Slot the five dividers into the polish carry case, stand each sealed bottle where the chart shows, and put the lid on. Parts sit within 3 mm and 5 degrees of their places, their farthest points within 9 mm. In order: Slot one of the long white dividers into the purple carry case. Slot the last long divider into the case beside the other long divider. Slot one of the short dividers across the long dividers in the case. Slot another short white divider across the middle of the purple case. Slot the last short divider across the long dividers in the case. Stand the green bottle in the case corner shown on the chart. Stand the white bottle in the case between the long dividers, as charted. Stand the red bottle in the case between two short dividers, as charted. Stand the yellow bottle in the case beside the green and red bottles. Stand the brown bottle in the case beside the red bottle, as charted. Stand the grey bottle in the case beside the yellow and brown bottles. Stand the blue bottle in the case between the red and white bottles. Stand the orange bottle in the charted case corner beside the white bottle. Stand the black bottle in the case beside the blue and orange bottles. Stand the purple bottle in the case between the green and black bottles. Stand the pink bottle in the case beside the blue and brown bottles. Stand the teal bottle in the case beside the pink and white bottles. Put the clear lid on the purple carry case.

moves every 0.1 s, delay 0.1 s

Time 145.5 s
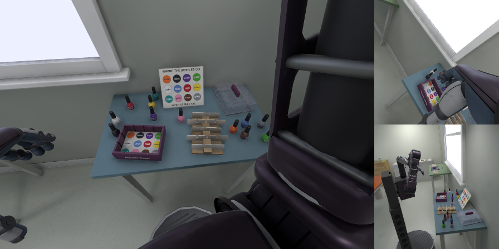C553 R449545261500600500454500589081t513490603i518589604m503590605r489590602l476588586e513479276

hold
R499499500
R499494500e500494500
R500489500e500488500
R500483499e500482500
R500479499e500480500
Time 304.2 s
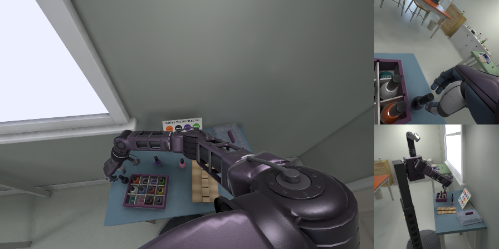C553 R425658299500600499421500439023t512521605i520557605m505557605r492534556l482533550e506602307

R500510499t500502500i500498501m500498500r500500499l501500500
R500505499t500505499i500499500m500498499
R500502499t500499500i500498500m500499500r500500501
hold
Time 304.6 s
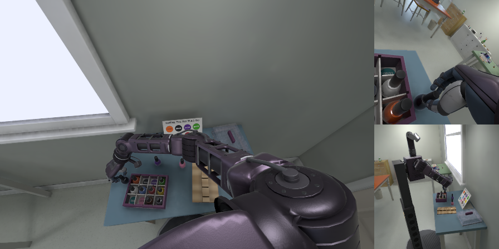C553 R425661299500600499421500439017t513526604i520556605m505555605r492534555l483533550e505603305

Rt500502500i500495500m500496500
Rt500502500i500497500m500498500
Rt500505499r500500499l500500499
Rt501509498i499497499m500496499r500500497l500500498
Rt501512496i499495498m500495498
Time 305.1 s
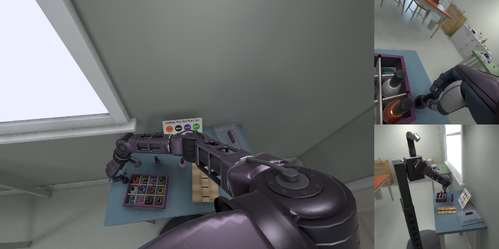C553 R425661299500600499421500439013t513527604i520552605m505552605r492534556l483533550e505603305

Rt501510497l500500498
R499496499i499495498m500494498r500500498l500500498
R500490499r500500498
R501482499t500509497r500500498l501500498
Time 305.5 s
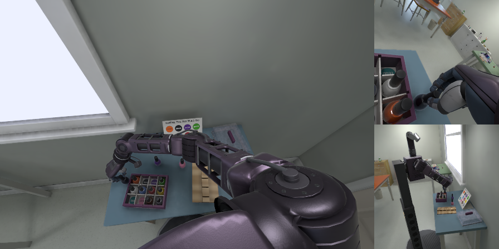C553 R425661299500600499421500439009t513530604i520551605m505552605r492534553l482533547e505603305

R502475499r500500498e506490512
R506467499500498500500
R513460499500497500500i500495499r500500498l500500498
R521458497500497500500
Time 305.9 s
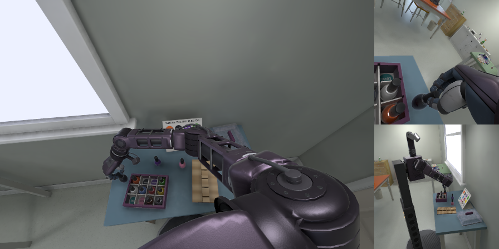C553 R425653299500600500421500439009t513529604i519551605m505551605r492533551l483533546e508599310

R530459497500497499500
R537465497500497499500r500501499l500501499
R540474496500497500500
R536489496
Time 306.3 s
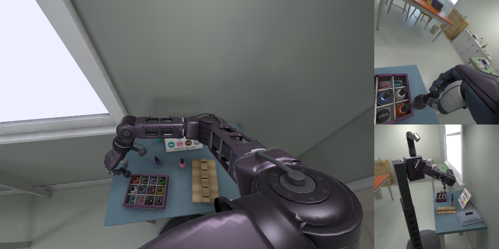C553 R437635299500600500424500435009t513529604i520551605m505551605r492534549l482533544e519595317

R526507497499498499500
R515518498499498499500r500501499l500501499
R505519498
R501513498
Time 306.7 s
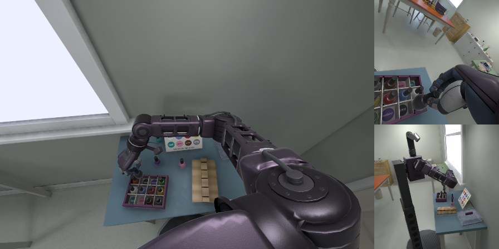C553 R449635298500600500426500433009t513529604i520551605m505551605r492534548l482534543e529595318

hold
R500501499r499501499
hold
hold
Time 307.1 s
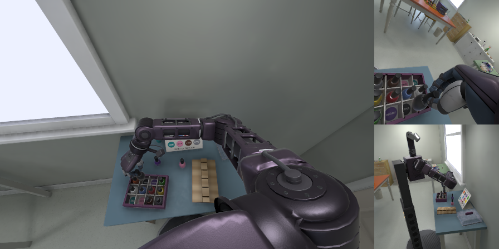C553 R449639298500600500426500432009t513529604i520551605m505551605r492535547l482535543e530597317

R499506499
R499514500500500501500
R500522499499500502500
R500527499499500503500
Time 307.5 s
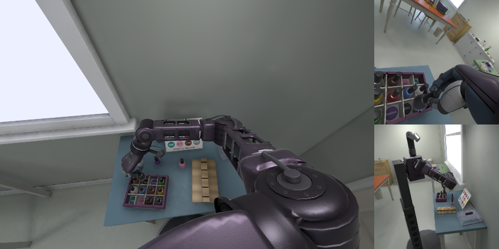C553 R449641298500600500426500433009t513529604i520551605m505551605r491536547l482535543e530598316

R500530499
R500530499
R499526499
R499521499
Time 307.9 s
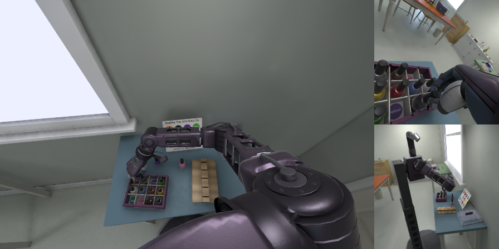C553 R449653298497600498426497432009t513529604i520551605m505551605r491536547l482535543e531603312

R500514499
R500509499
hold
R499501499
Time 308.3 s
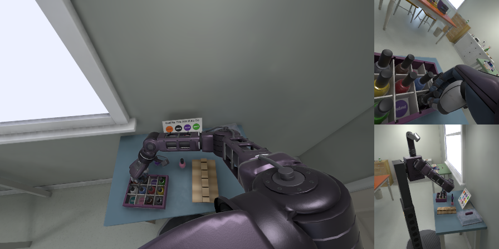C553 R450660298497600498426497432009t513529604i520551605m505551605r491536547l482535543e530605310

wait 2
Rt500505499i499498500m500497499
Rt500501500i500500501m500500501
Rt500498500i500502500m500502500
Rt500497500i500504500m500504500
Ri500503499
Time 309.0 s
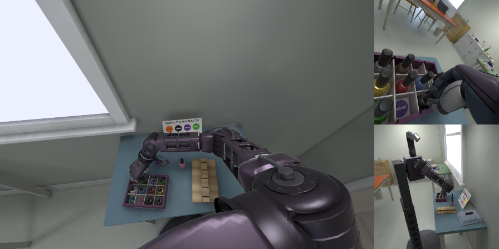C553 R449660298497600499426497432012t513528604i520552606m505553605r491536547l482535543e530605310

Rt500498500
Rt500498500i500501500r500499503l500499503
Rt500498500
R499496499t500496500i500503500m500502500r500499506l500498505
